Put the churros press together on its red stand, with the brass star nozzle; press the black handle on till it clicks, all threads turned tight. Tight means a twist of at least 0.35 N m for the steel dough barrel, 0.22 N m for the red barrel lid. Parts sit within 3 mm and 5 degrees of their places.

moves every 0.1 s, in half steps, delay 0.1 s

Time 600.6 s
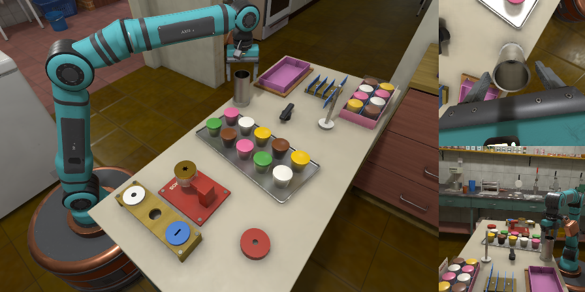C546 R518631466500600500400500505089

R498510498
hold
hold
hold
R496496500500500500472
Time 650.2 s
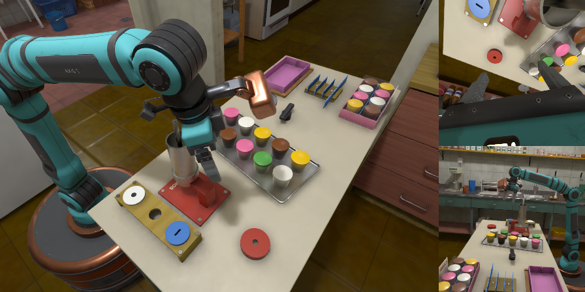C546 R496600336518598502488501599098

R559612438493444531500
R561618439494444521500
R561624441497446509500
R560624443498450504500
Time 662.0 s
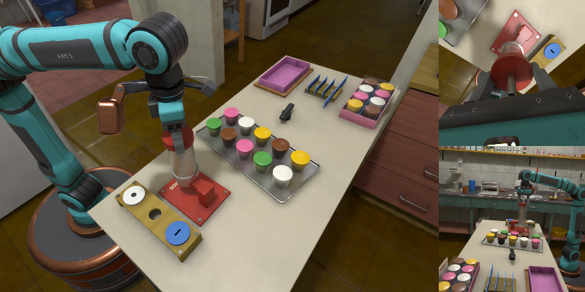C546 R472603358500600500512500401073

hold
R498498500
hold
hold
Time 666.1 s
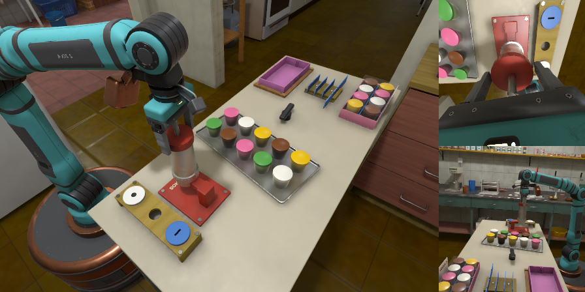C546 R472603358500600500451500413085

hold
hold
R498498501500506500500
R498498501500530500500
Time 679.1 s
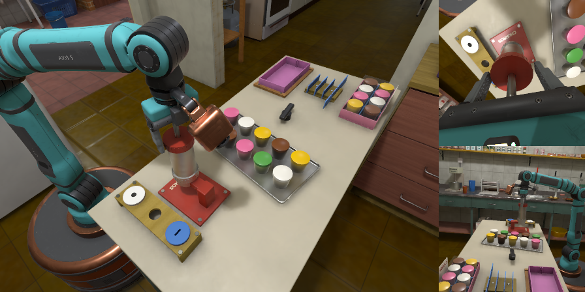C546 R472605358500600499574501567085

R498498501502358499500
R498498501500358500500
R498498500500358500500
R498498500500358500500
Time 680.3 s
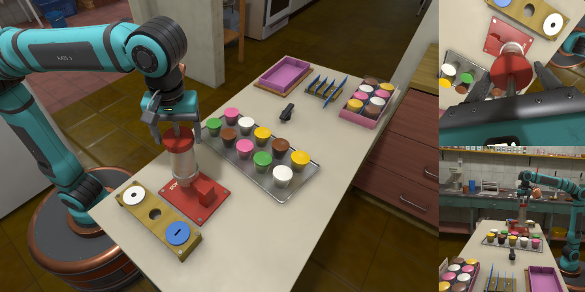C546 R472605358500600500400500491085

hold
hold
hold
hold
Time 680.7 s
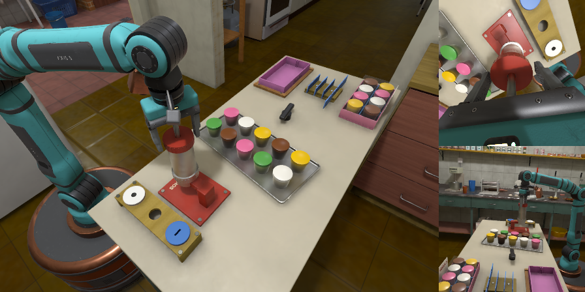C546 R472605358500600500412500453085

R497498501500500500485
hold
hold
R497496501
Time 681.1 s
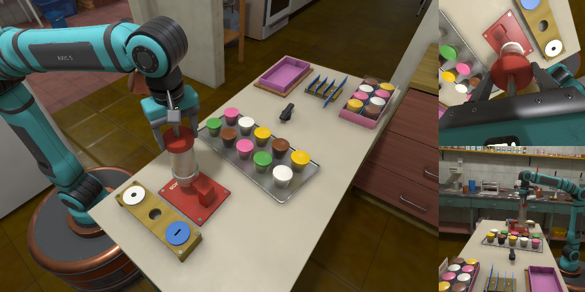C546 R472605358500600500412500453073

R497496501500504500500
R497496501500526500500
R497498501500554500500
R497498501500590500500
R497498501500616500500
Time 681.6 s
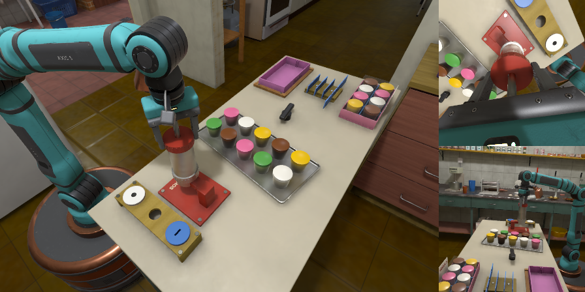C546 R472605358500600500405500470073

R498498500500632500500
R498498500500638500500
R498498500500640500500
R498498501500642500500
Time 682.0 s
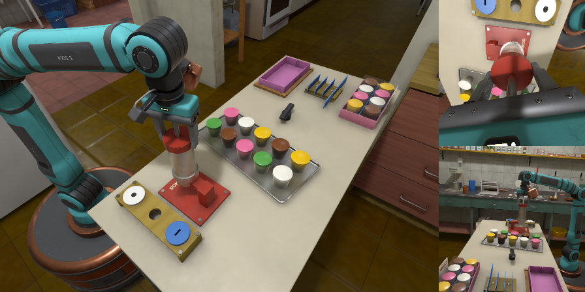C546 R472605358500600500410500544073

R497498499500642500500
R497498500500642500500
R497498501500642500500
R497498501500642500500
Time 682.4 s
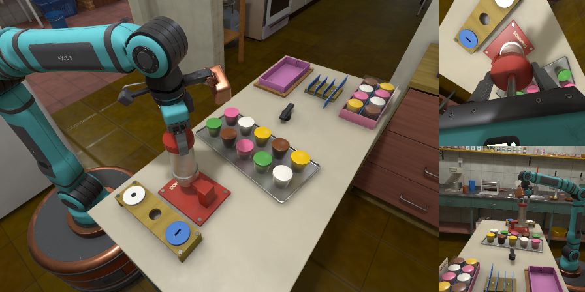C546 R472605358500600500473500596073

R498498502500642500500
R498498500500640500500
R496498501500640500500
R496498502500640500500
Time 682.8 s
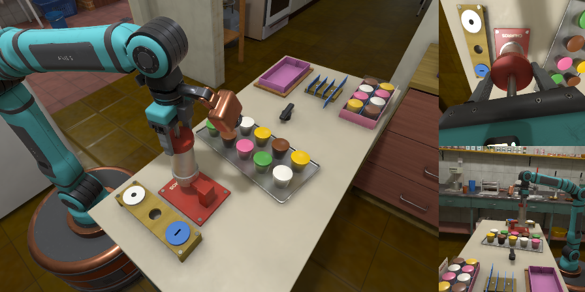C546 R472605358500600500553500585073

R497498500500642500500
R497498500500642500500
R497498501500642500500
R498498501500642500500
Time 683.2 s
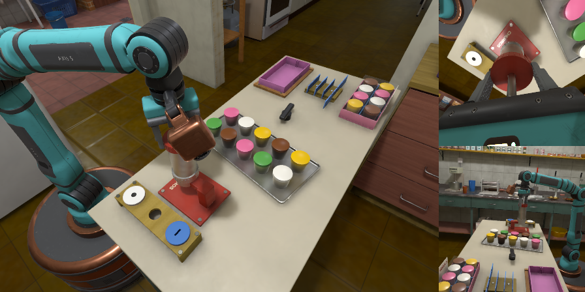C546 R472605358500600500598500518073

R498498502500642500500
R498498500500640500500
R498498501498620501500
R497498499500594500500
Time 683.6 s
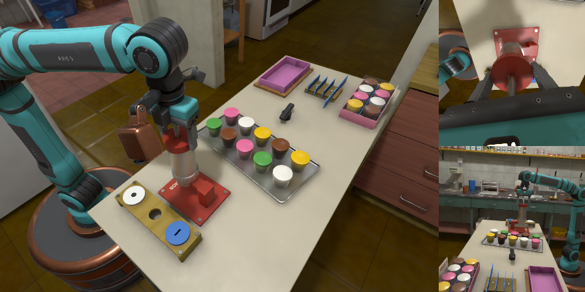C546 R472605358500600500581500442074

R498498501500566500500
R497498500500548500500
R497498500500528500500
hold
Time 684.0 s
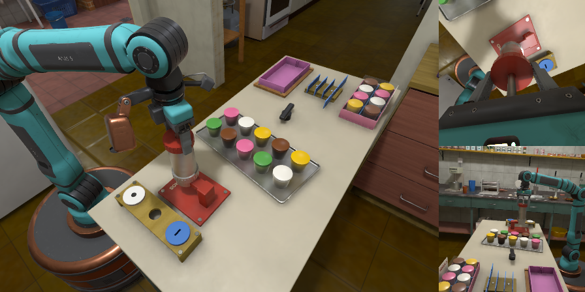C546 R472605358500600500554500416074

hold
hold
R497498501500504500515
hold
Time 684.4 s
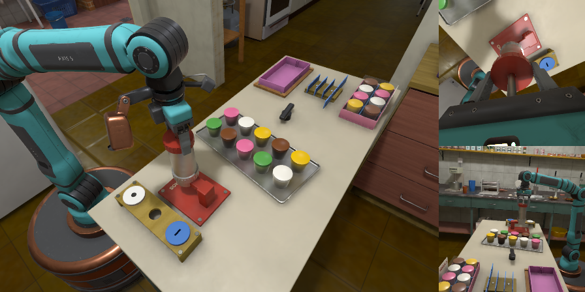C546 R472605358500600500552500414073

hold
hold
R497494501500498500500
R497472501500490500500
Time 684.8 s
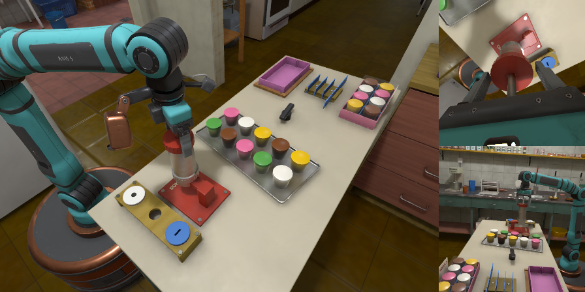C546 R472605358500600500550500414089

R497444501500478500500
R499406502500458500500
R502380504500440500500
R517376518500424500500
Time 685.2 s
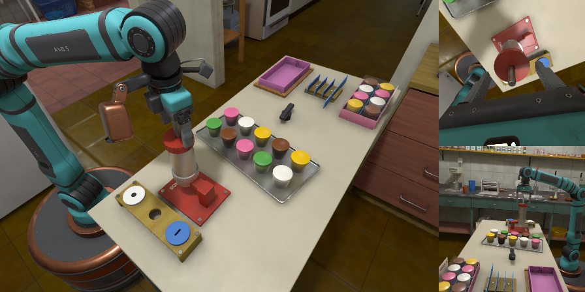C546 R472595358500600500563500422089

R536390535500416500500
R563424559500408500500
R583456576500400500500
R595488587500394500500
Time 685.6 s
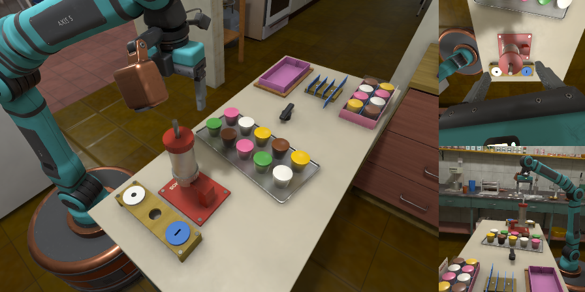C546 R479578364500600499592500462089

R597508590502390499500
R593522589502390500500
R591532587502388500500
R590540582498388498500
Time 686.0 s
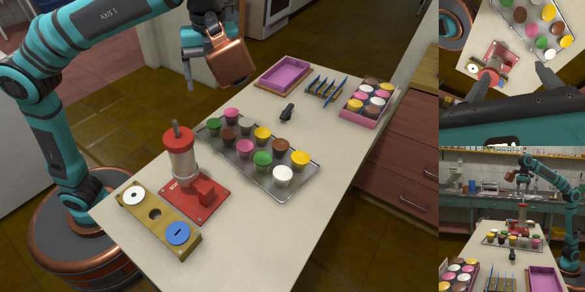C546 R496579379500600499597501524089

R587546579498386495500
R586552576495388493500
R584554574494388488500
R584560573494390484500
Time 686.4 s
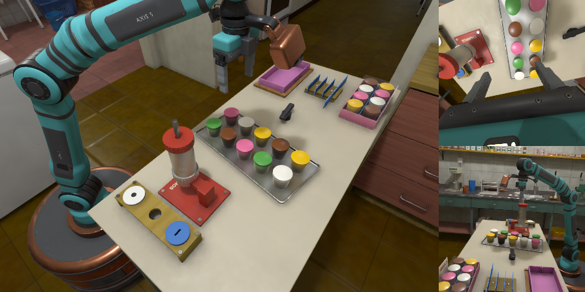C546 R511587392502600498561500579089

R582562571494392480500
R581566571497396477500
R579568571501398475500
R577572570505402476500
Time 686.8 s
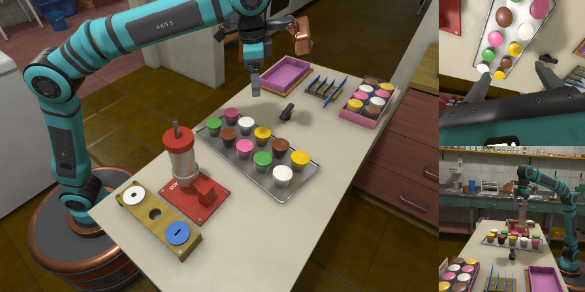C546 R525598405514599500503500600089

R576574571507406475500
R575578573511412476500
R574580574513416477500
R572584573516422479500
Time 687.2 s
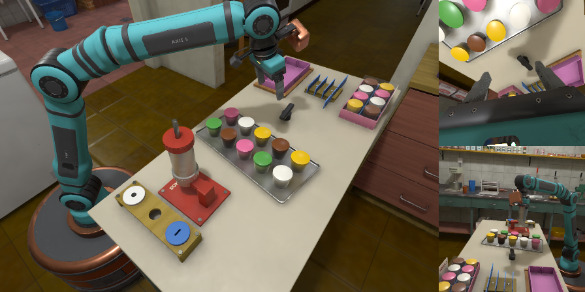C546 R538611417524596514450500587089

R572588573517428480500
R574594574519446483500
R572594572519462485500
R562584562515480490500
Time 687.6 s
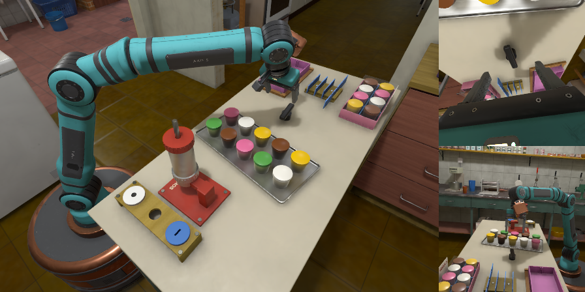C546 R551626430525591532421500561089

R547566547510492493500
R525536528
R509516511
hold
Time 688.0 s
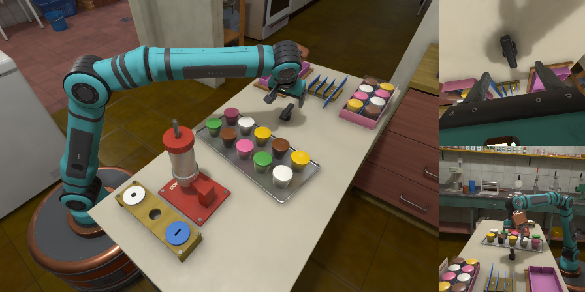C546 R559637437526589539417500556089

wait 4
R497496499
hold
R497494497
hold
hold
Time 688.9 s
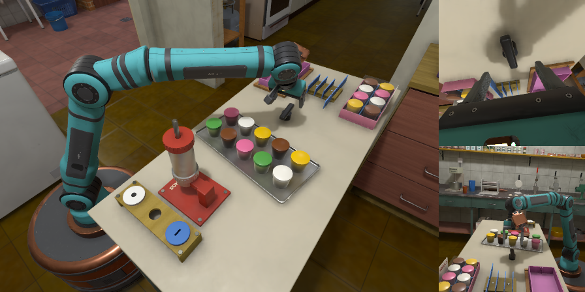C546 R559637437526588539417500556089

hold
hold
R500524506500500500473
R505550511
R509580516
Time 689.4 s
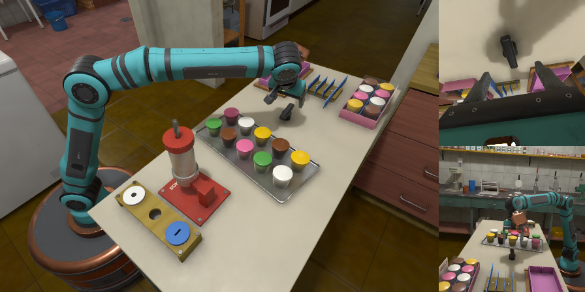C546 R559637437526588539417500556078

R511588517500502500500
R508576514
R505556511
R500530506
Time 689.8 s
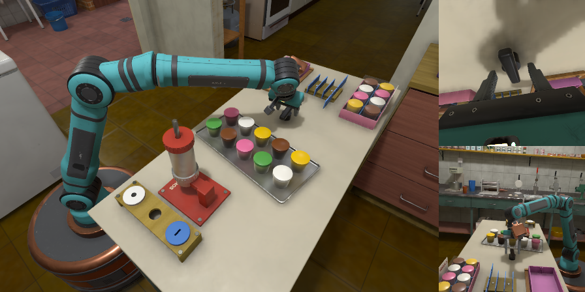C546 R561652440526588539418500557062

R499512503
hold
hold
hold
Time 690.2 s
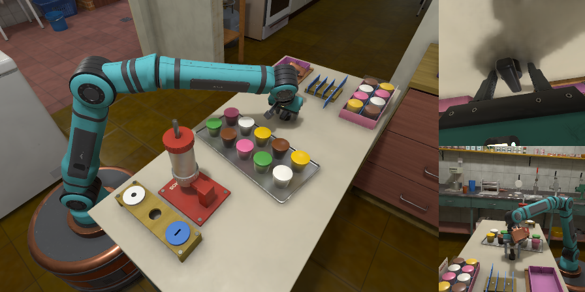C546 R561656441526588538418500557062

R497496499502500499460
R497496499502500499460
R497496499500500500460
R497496499500500500463
R497492499
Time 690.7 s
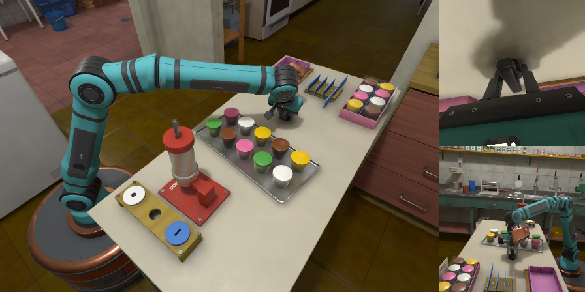C546 R561656441527588539418500557037

R497474497500502500500
R493448494500504500500
R479414481499510498500
R462390466499518498500
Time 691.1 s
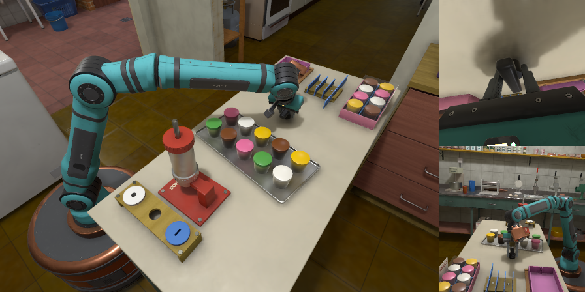C546 R561653441527588539418499558037

R443376446499526498500
R430376434500532500500
R421384424500536500500
R416392422500538500500
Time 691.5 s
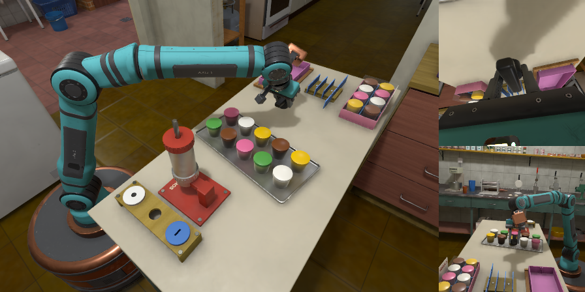C546 R554634433532588535426500568037

R414396418500540500500
R411400415500542500500
R409406412500544500500
R407408409499546501500
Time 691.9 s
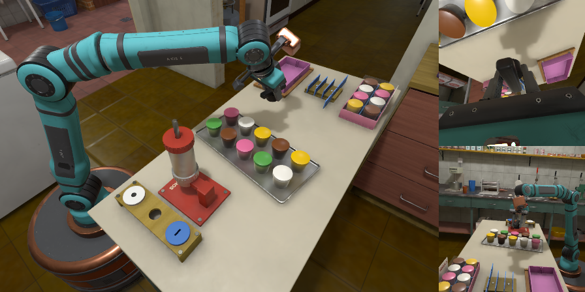C546 R540617420539588527444499583037

R405410408497548500500
R404414408497548500500
R402418406498548499500
R399420407500546500500
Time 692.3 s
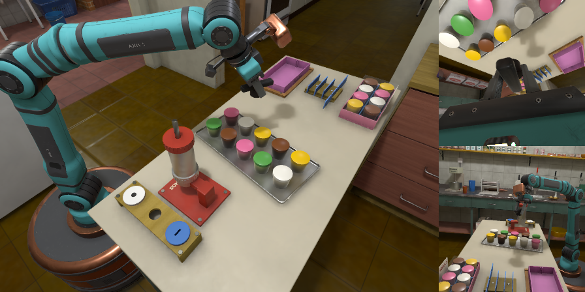C546 R524602405545588515469500595037

R398422403500546500500
R397424404499546502500
R394430401497544501500
R392434399498542501500
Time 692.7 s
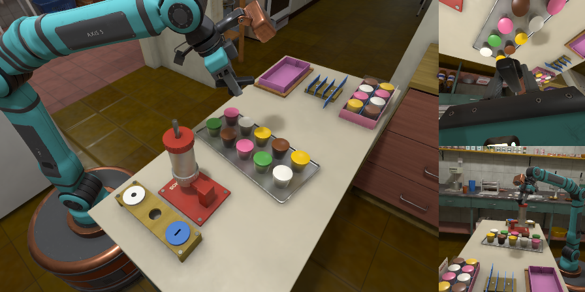C546 R508589389547588503495499600037

R389440397498540500500
R389450395498538500500
R387470396498534500500
R394494402498528502500
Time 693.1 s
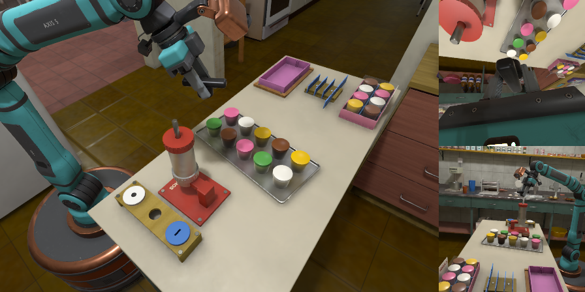C546 R489579372546588492519499598037

R420524429498520502500
R451542456500514502500
R478538482
R493522495
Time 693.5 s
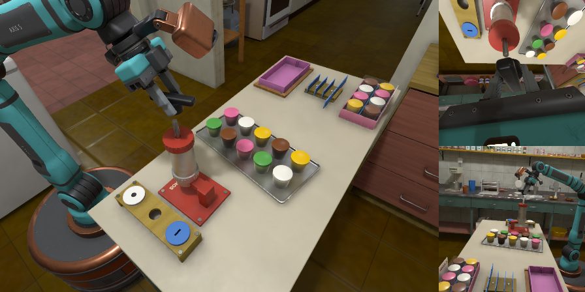C546 R475581358545588485533500595037

hold
hold
hold
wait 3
R498498502
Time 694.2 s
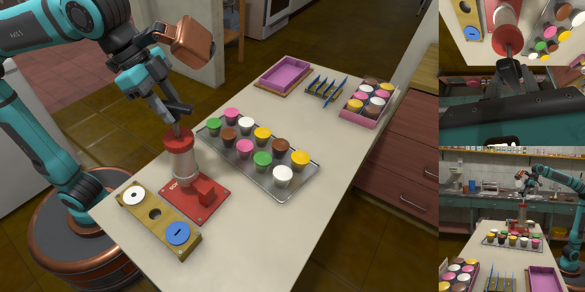C546 R474584357544589485534500594037

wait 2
R498500502
R498504500
R498506500
R498508500
R498508500
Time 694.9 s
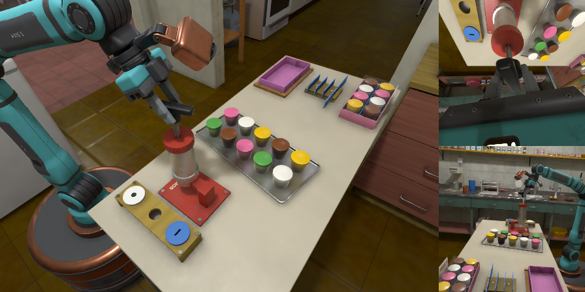C546 R474585357544589485534500594037

R498510500
R498510500
R498510502
R496508503
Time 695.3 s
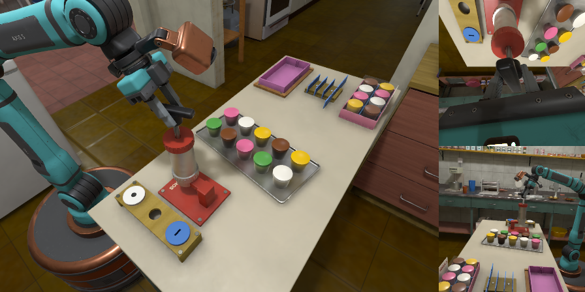C546 R474586357544589485534500594037

hold
hold
R498498500
hold
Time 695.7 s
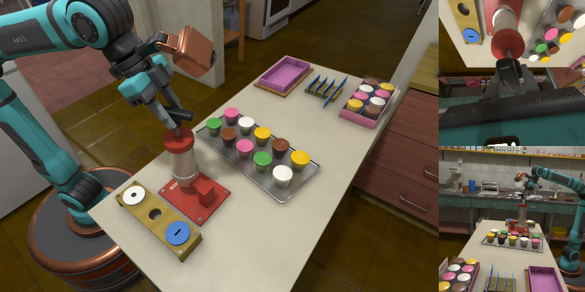C546 R474588358544589485534500594037

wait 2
R498500500
R498504500
R498506500
R498508500
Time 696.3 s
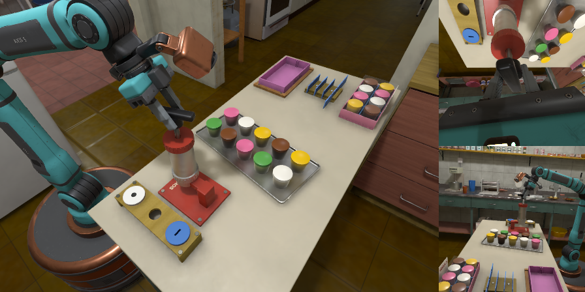C546 R474588357544589485534500594037

R498508500
R500510500
R500512500
R502516500
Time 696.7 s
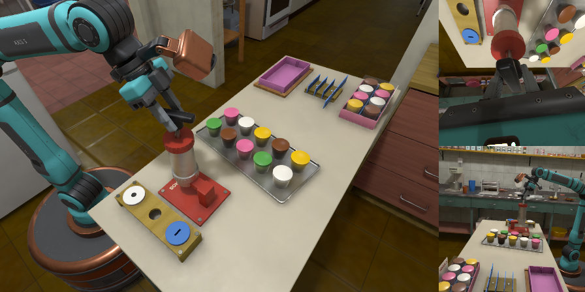C546 R474589357545588484534500594037

R502520500
R504524499
R504530499
R506534499
R508538497500500502500
R508540497
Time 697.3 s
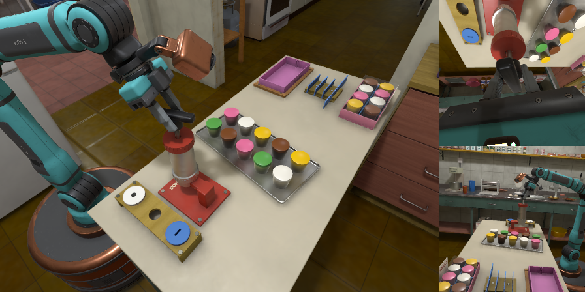C546 R474590357545588484534500594037

R500500500500500500500
R500500500500500502500
hold
hold
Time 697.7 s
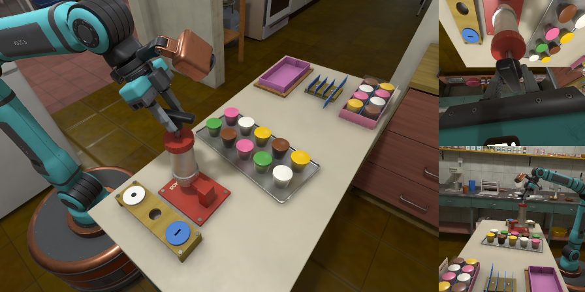C546 R475590357545588484534500594037

R496500503
hold
R498500502500500500539
R498500500500500502500
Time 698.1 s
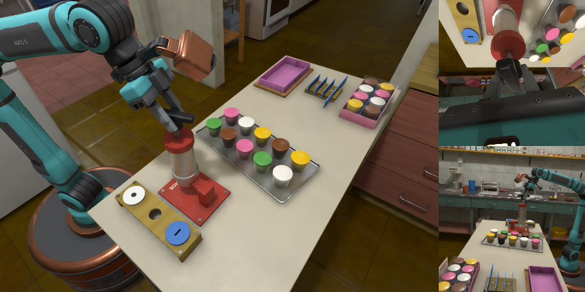C546 R475590357545588484534500594037

hold
R496498501
hold
R492488503
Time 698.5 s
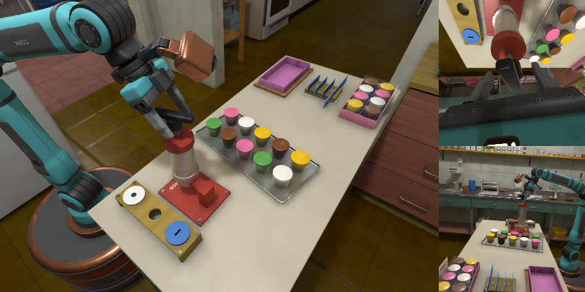C546 R475590357544588484534500594076

R489476506
R481456507
R475440510
R467424511
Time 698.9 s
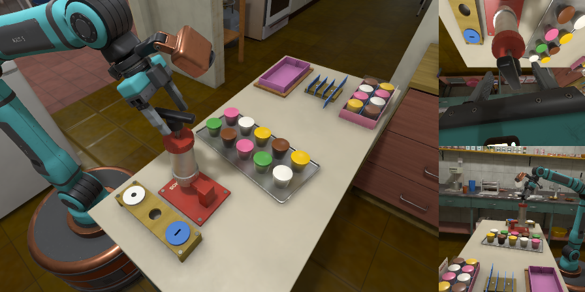C546 R473587358544588484534500594076

R461410513
R461412513
R467426513
R479452509
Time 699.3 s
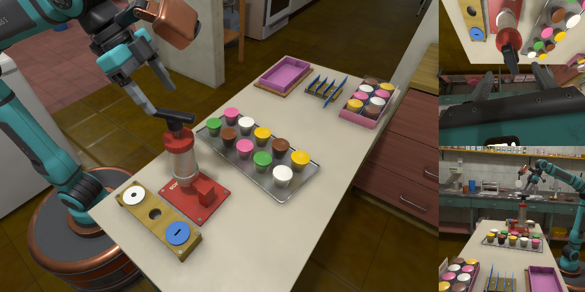C546 R467573360544588484534500594076

R488474504
hold
R496496501
hold
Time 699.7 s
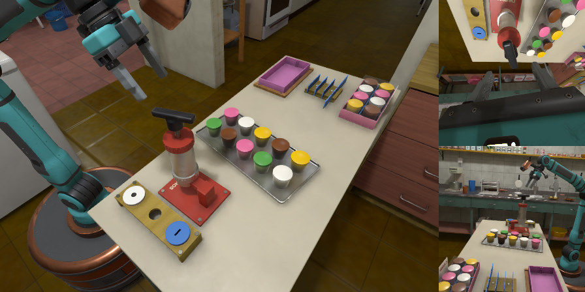C546 R465567361544588484534500594076

hold
hold
hold
hold
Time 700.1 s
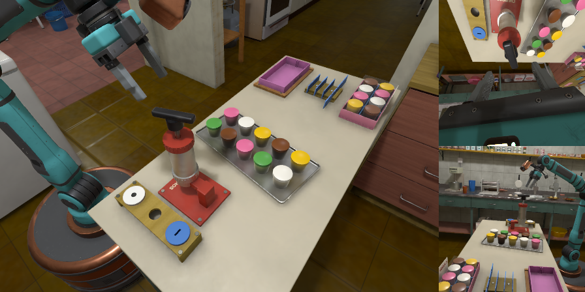C546 R465567361544588484534500594076

hold
hold
hold
hold
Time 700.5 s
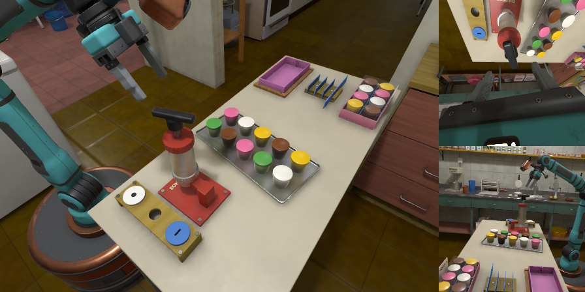C546 R465567361544588484534500594076

done
